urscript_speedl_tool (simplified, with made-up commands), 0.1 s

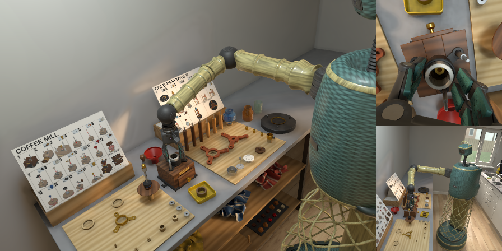R -163 824 1082, 0 100 0, -98 0 -22, 60. Base. Camera 968, -6 52 85, 99 11 0

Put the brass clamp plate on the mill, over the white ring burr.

speedl(in_tool([0.002, 0.002, -0.023, 0.00, 0.00, 0.00]), a=5)
rq_move(119)
set_base([0.000, 0.000, 0.00])
